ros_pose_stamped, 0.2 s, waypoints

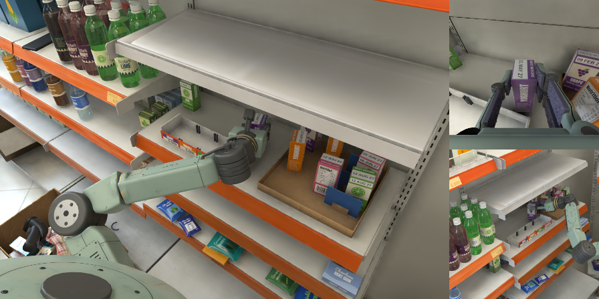R 788 -83 860, 95 -9 -30, -10 -100 0, 37. Base. Camera 70 -172 1417, 72 19 -67, 22 -97 -4
pose: {position: {x: 0.7883, y: -0.0834, z: 0.8602}, orientation: {x: 0.804, y: -0.039, z: 0.593, w: 0.029}}
gripper: {position: 0.0369}
base: {forward: 0.0000, left: 0.0000, turn_left: 0.000}

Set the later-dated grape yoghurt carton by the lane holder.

pose: {position: {x: 0.7887, y: -0.0820, z: 0.8542}, orientation: {x: 0.804, y: -0.039, z: 0.592, w: 0.029}}
gripper: {position: 0.0351}
base: {forward: -0.0005, left: -0.0001, turn_left: 0.000}
